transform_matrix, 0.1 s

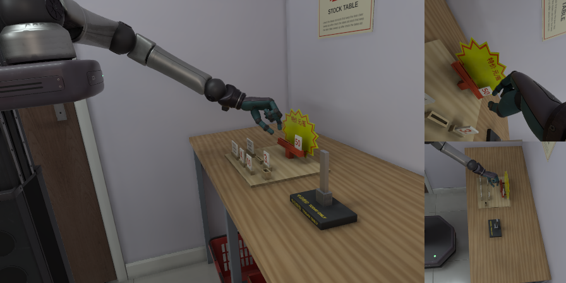R 648 154 891, 29 -52 -80, 95 7 30, 6, tips 15 31 124, 15 62 125, 7 43 74, -10 40 66, -21 40 59. Camera 277 -696 1141, 17 94 -29, 97 -21 -10
matrix: 0.102 0.950 0.295 0.648 0.853 0.068 -0.517 0.154 -0.511 0.304 -0.804 0.891; gripper: 0.006; thumb: 0.015 0.031 0.124; index: 0.015 0.062 0.125; middle: 0.007 0.043 0.074; ring: -0.010 0.040 0.066; little: -0.021 0.040 0.059

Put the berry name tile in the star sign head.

matrix: 0.058 0.980 0.191 0.620 0.852 0.051 -0.521 0.214 -0.520 0.192 -0.832 0.882; thumb: 0.016 0.031 0.124; index: 0.016 0.062 0.126; middle: 0.006 0.043 0.074
